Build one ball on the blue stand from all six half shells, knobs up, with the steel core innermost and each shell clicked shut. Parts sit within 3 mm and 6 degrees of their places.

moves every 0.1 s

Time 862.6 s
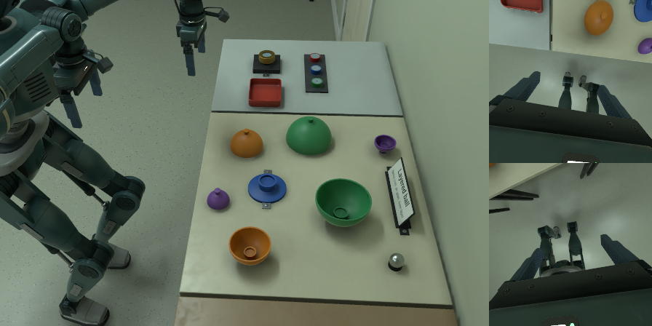C545 R406676477501600500483500402110e368633412 L460696554499600500482500402110e425657618

hold
B502501497
B508502488
B517503476
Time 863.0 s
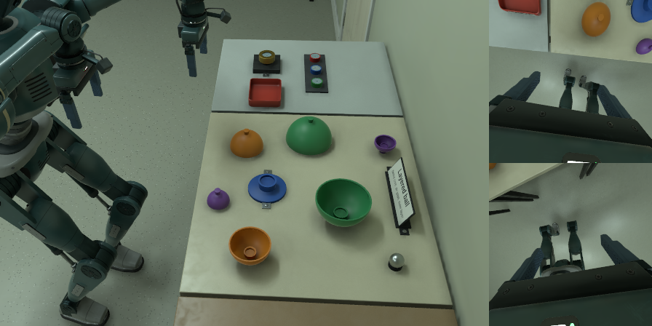C545 R406675476501600500480500402110e368633412 L463696551499600500480499402110e427657617

B526504464
B534506454
B540507444
B546508436
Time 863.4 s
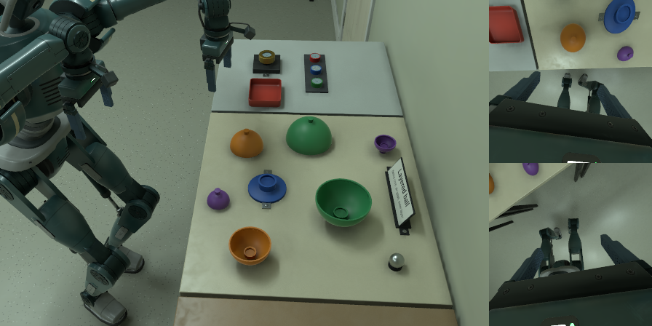C545 R413676465501600500466500406110e366633408 L480696531499600500466499406110e452657603

B550508430
B553508426
B555508423
B556508422
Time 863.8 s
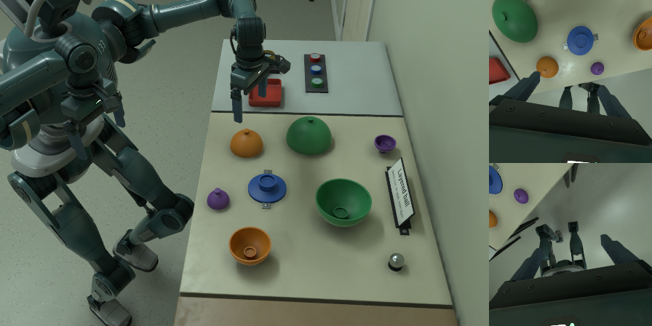C545 R421676447501600500446500416110e361633403 L501696497499600500445500416110e488657574

B555508424
B552508427
B548507432
B544507439
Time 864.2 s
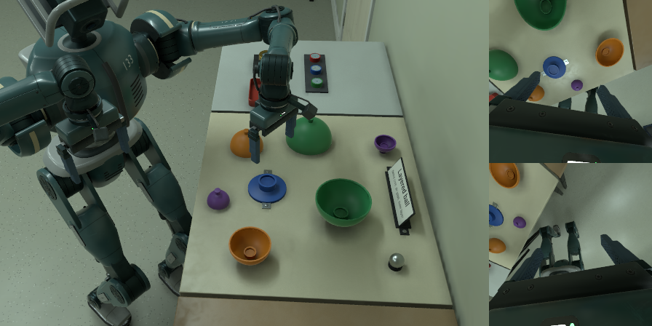C545 R423676429501600500429500430110e355633399 L512696460499600500429500430110e517657537

B538506447
B530506457
B522504468
B514503479
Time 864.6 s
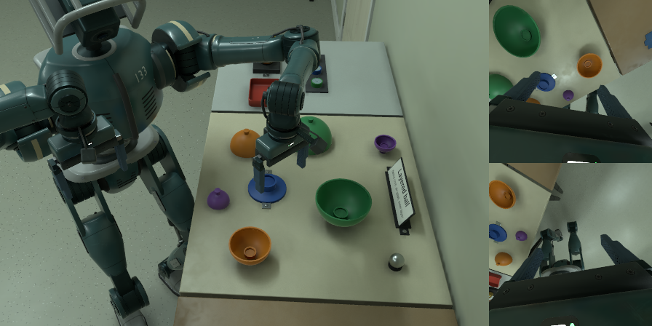C545 R423676419501600500421500439110e352633397 L515696439499600501421500439110e531657512

B506501491
hold
hold
hold
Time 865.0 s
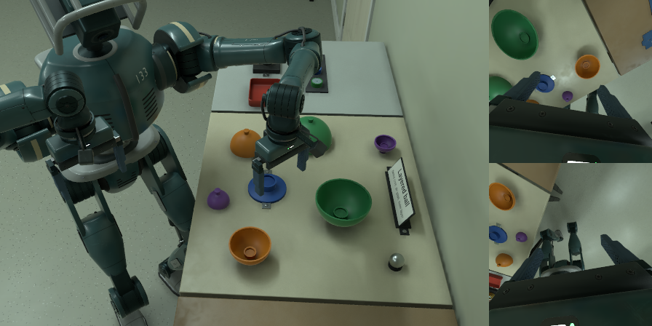C545 R423676419501600499420500439110e351633396 L515696438499600500420500440110e532657509

hold
L508506500501498500460
L517512501501496499460
L525518502503491498460
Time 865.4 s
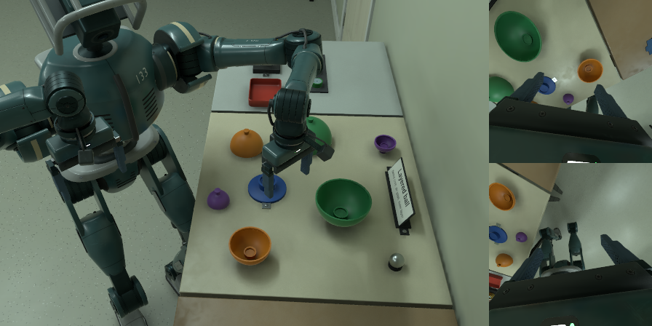C545 R423676418501600499420500439110e351633396 L520699438500600502423501436093e532658509

L528520502505485497460
L529521502505483497460
L527520502505483497460
L526518503505483497460
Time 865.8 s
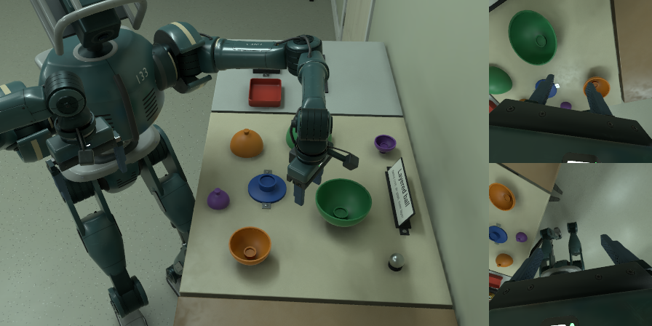C545 R423676418501600499420500439110e351633396 L532708439502599510442510419057e533661508

L525518503505483496500
L525518503505483496500
L524517502505483497500
L524518502505483497500
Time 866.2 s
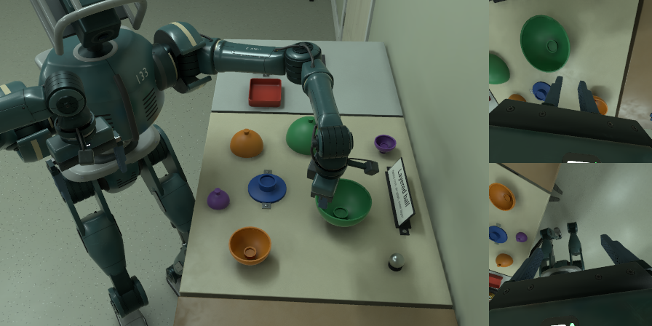C545 R423676418501600499420500439110e351633396 L543716440503598519465519408030e532664505

L525518502506483496500
L526520503506483496500
L525523504505484497500
L521524505503488497500
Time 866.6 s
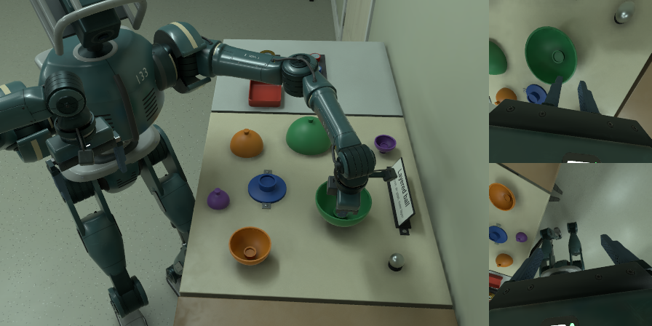C545 R423676418501600499420500439110e351633396 L553726442502596528489528405030e530668498

L515522505502492498500
L508515504501496499500
L502508501
L500503500
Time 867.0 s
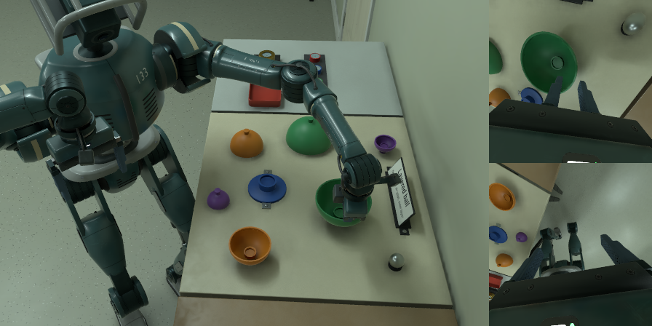C545 R423676418501600499420500439110e351633396 L556731443501596529495530405030e529672497

L500502501500500500500
hold
hold
hold
L500509498
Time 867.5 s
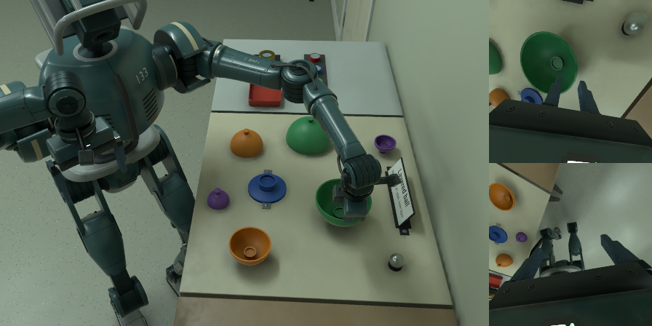C545 R423676418501600499420500439110e351633396 L556732443501596530495530405030e529672497

L501518497500500500491
L501523500
L501521504
L501512504
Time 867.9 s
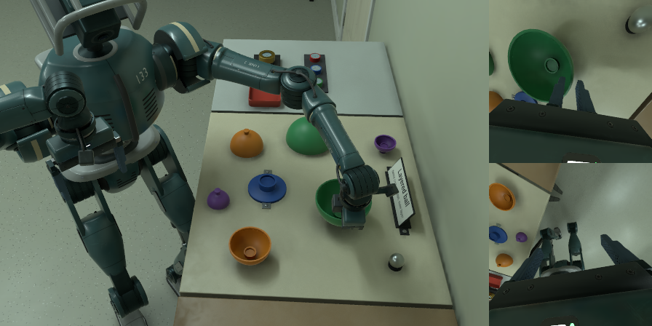C545 R423676418501600499420500439110e351633396 L557740443501595530495530405021e529676496

hold
hold
L500500500500500500478
hold
hold
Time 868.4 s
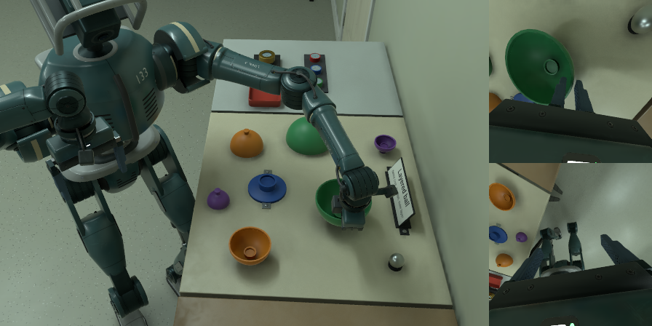C545 R423676418501600499420500439110e351633396 L557741444501596530495530405013e529676496

hold
hold
hold
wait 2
L497490501
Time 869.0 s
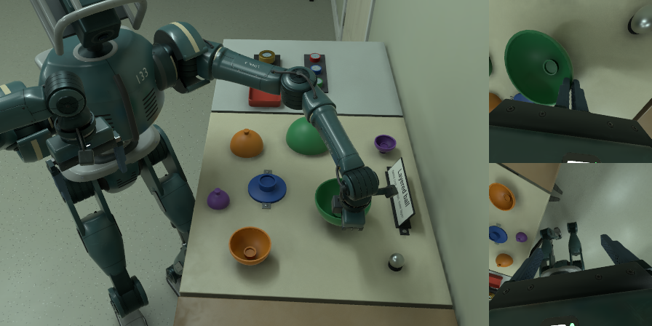C545 R423676418501600499420500439110e351633396 L557741444501596530495530405006e529676496

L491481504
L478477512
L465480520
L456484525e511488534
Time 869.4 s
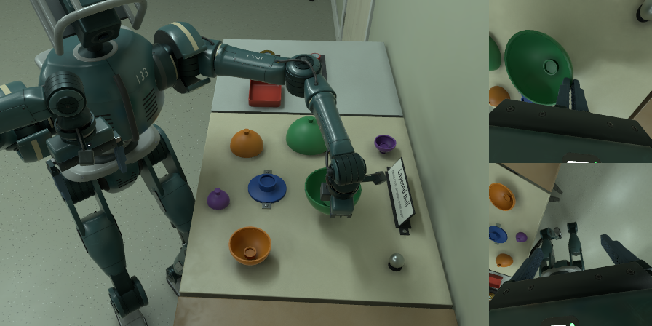C545 R423676418501600499420500439110e351633396 L548733448502596529495529404006e533672506

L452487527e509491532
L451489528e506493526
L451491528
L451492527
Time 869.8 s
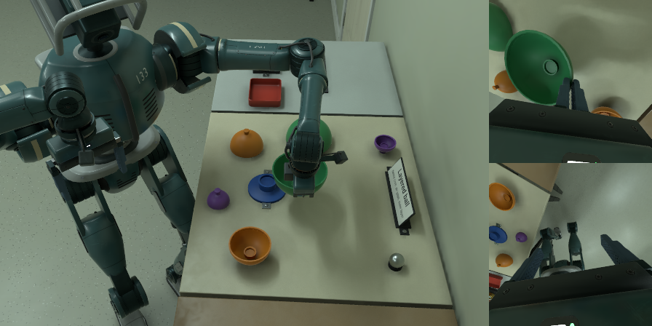C545 R423676418501600500420500439110e351634396 L527728460502596529495529404006e536669518

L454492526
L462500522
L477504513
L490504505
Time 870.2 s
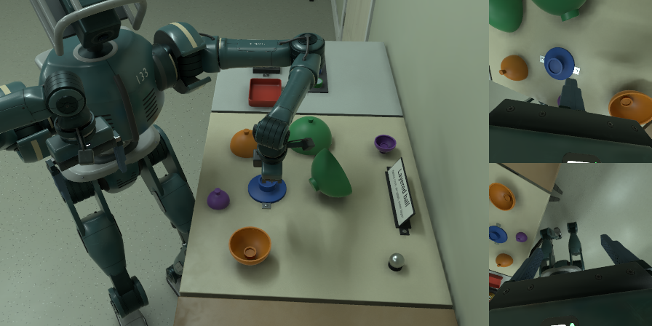C545 R423676418501600499420500439110e351633396 L511727469502596529495530405000e536669523

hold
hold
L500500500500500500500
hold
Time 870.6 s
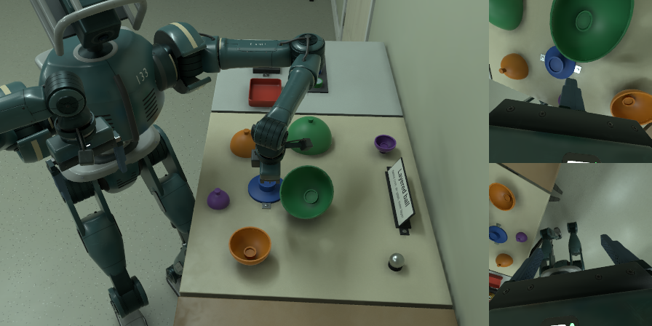C545 R423676418501600499420500439110e351633396 L511727469502595530495530405000e536669523

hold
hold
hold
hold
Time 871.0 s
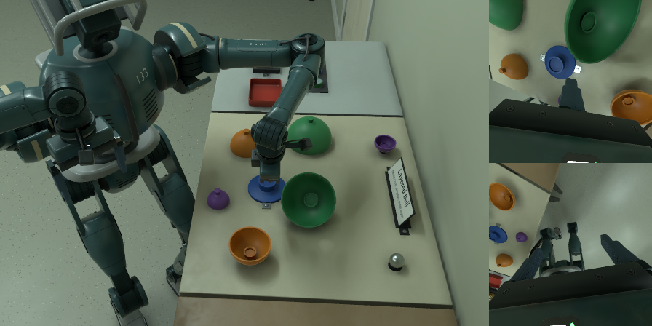C545 R423676418501600499420500439110e351633396 L511727469502595530495530405000e536669523

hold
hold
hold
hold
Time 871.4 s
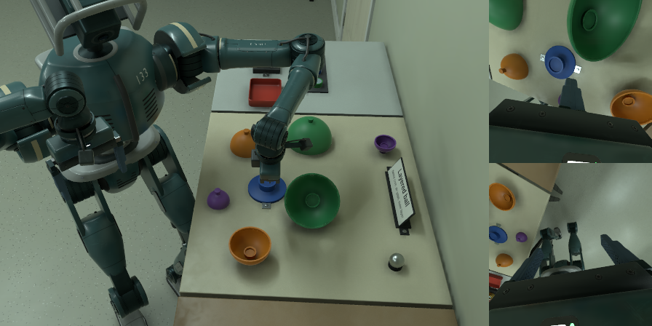C545 R423676418501600499420500439110e351633396 L511727469502595530495530405000e536669523

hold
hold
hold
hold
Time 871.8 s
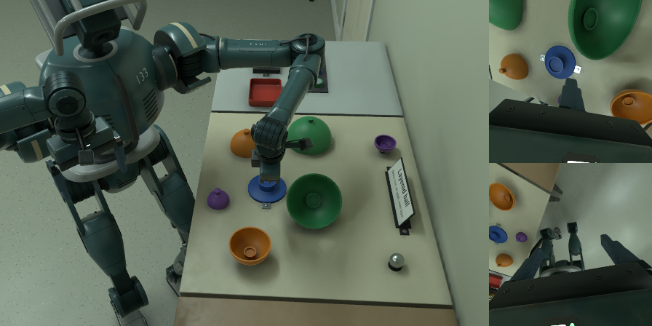C545 R423676418501600499420500439110e351633396 L511727469502595530495530405000e536669523

hold
L508498500500500500530
L519496500501500499500
L531493500504500498500
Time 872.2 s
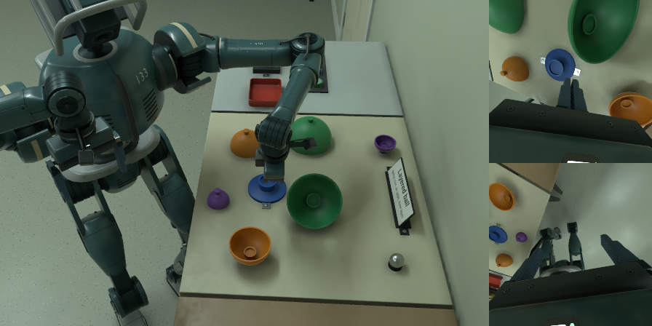C545 R423676418501600499420500439110e351633396 L514726469502595530495530405007e536669524

L539491500506501497500e499488499
L544491501507501496500e497479494
L544492502507501496500e496477492
L536499504506501497500e497484495
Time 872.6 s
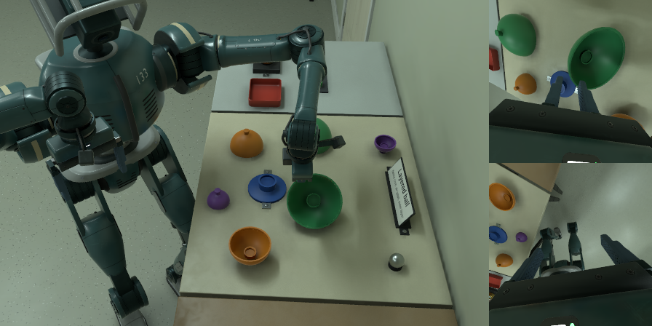C545 R423676418501600499420500439110e351634396 L532723470507592540496540408030e535662522

L525506506e499494499
L512508505501500499500
L504505503
L501503501
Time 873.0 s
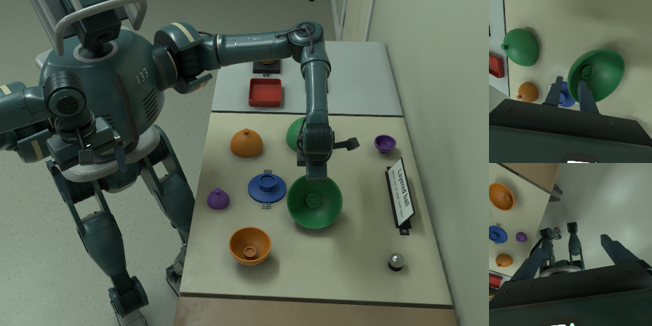C545 R423676418501600499420500439110e351634396 L539725472508590542496543410030e535660522

L500502501
hold
hold
hold
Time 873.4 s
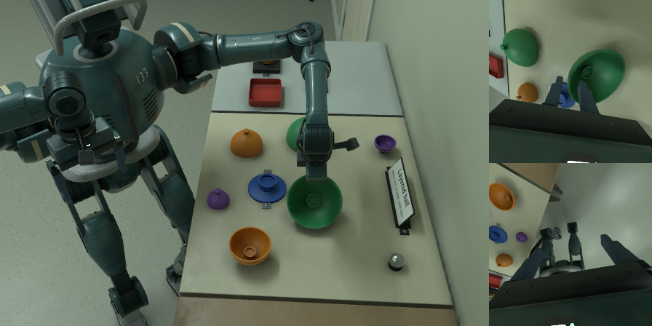C545 R423676418501600499420500439110e351634396 L539726472508590542496543410030e535661522

L500505503
L500511506500500500492
L501513507
L501511505
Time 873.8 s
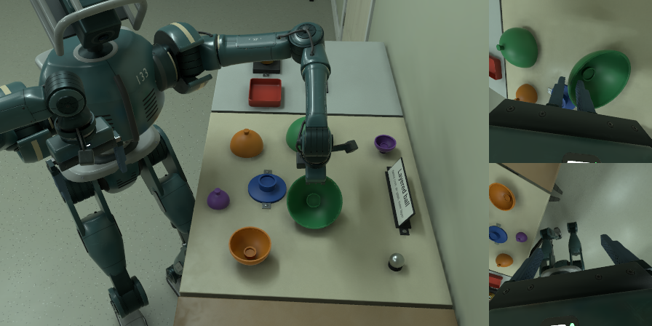C545 R423676418501600499420500439110e351634396 L539730474508590542496543410022e536662524

L501507503
hold
hold
L500499500500501500478
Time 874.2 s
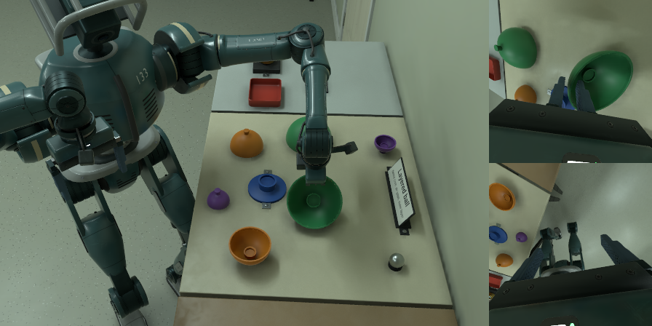C545 R423676418501600499420500439110e351634396 L540731475508590542496543410022e536663524

hold
hold
hold
hold
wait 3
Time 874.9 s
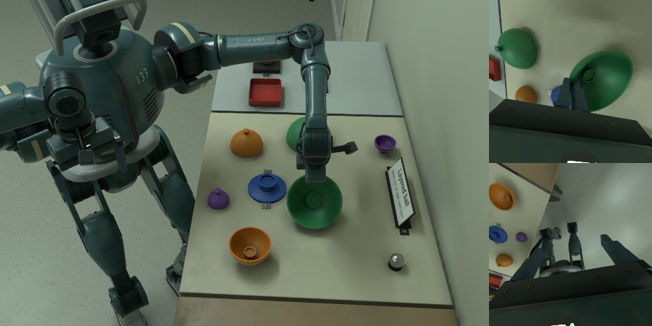C545 R423676418501600499420500439110e351634396 L540731475509590542495543410006e536663524

L498491501499500500500
L496482504497501501500
L490481512491503502500
L484485519486505504500
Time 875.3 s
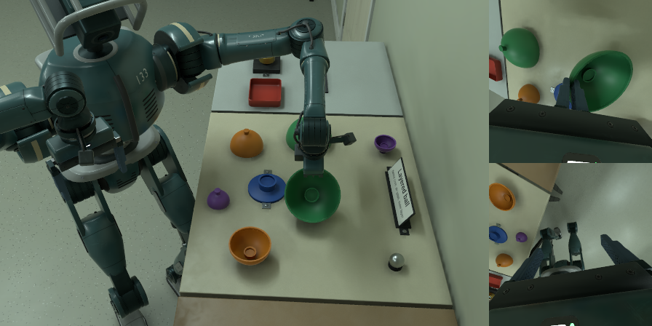C545 R423676418501600500420500439110e351634396 L537725477508593536493537407006e536662531

L482491523484506505500
L482495522484507506500
L482499520484507506500
L482501520484506506500
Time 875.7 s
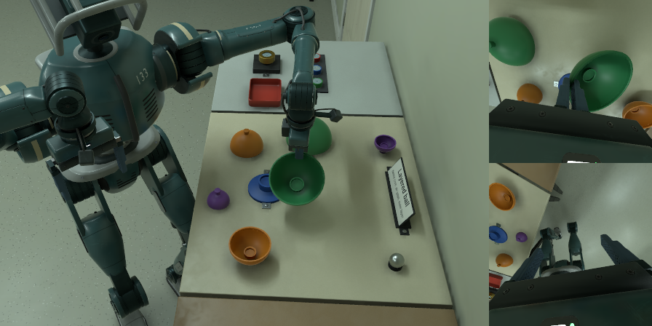C545 R423676418501600500420500439110e351634396 L529723486503599512481512402006e532666555

L483501521484506505500
L483501521484507505500
L481502522484507506500
L481504523484507506500
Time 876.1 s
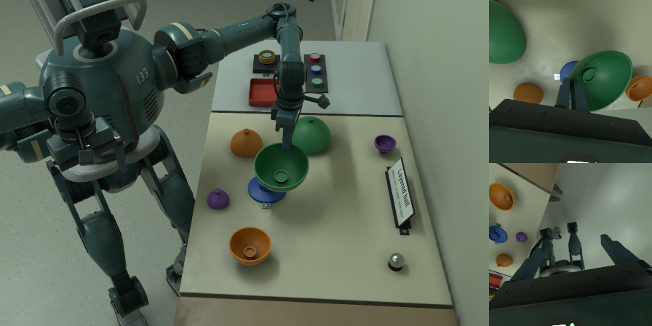C545 R423676418501600500420500439110e351634396 L521723496496599487472486405006e520676577

L483508521487505504500e461525541
L486511517491504503500e467521529
L492510510495502502500
L497507504
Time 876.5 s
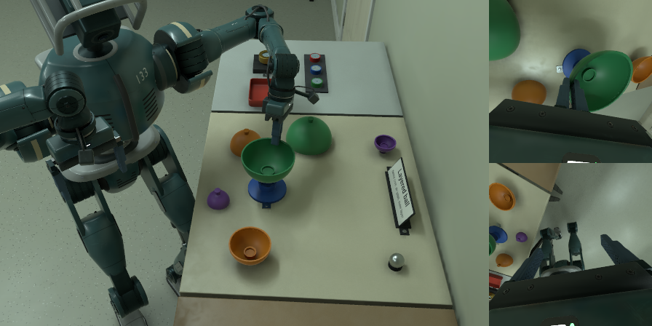C545 R423676418501600499420500439110e351633396 L515727503490596472467471410006e506684591

L499504501
L500502500
hold
hold
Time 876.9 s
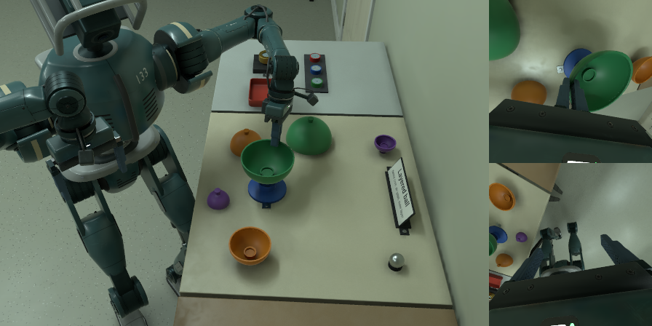C545 R423676418501600499420500439110e351633396 L515729503490596473467471410006e506684591

L501503499
L501507499
L500508500
L500507500
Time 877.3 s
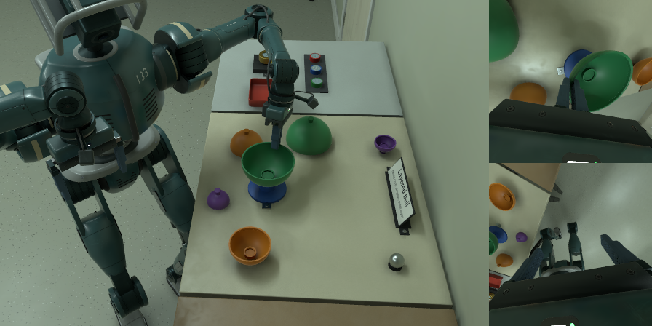C545 R423676418501600499420500439110e351633396 L515731503490596473467471410006e506684591

L500506500
L500504500
L500502500
hold
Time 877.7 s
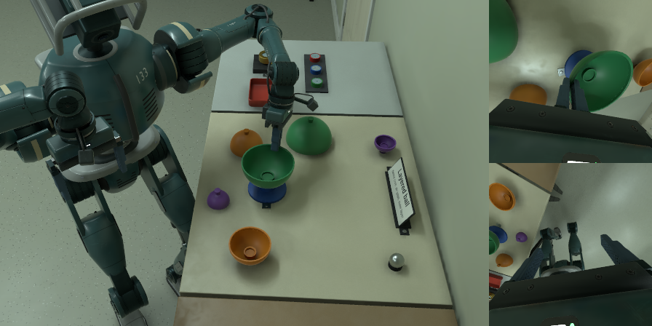C545 R423676418501600499420500439110e351633396 L515733503490596472467471410006e506683591

hold
L500500500500500500516
hold
hold
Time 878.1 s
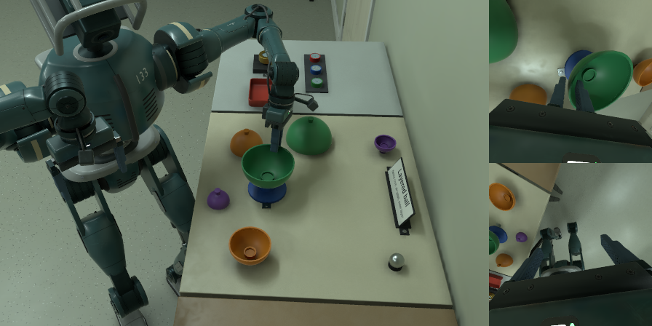C545 R423676418501600499420500439110e351633396 L515733503490596472467471410022e506683591

hold
hold
hold
L500491502
L501482502
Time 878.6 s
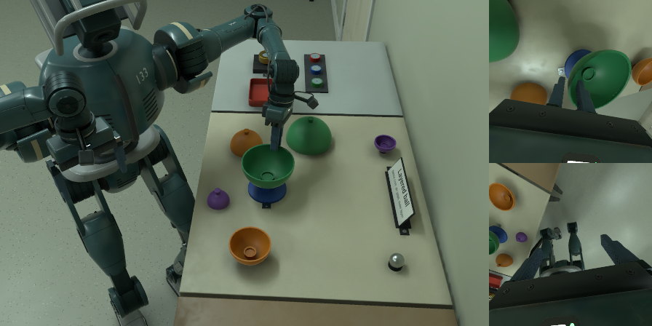C545 R423676418501600499420500439110e351633396 L516730503490596472467471410022e505684591

L500478493501499500500
L497479481503498499508
L494486467506498499500
L491493456507497499500
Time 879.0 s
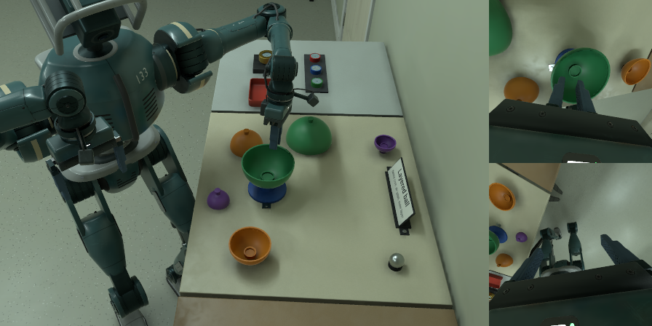C545 R423676419501600499420500439110e351633396 L514723493492597478469477408022e516678583

L489499451508496498500
L489501450508495498500
L489502450509495498500e528470425
L489503451509495498500e517472422
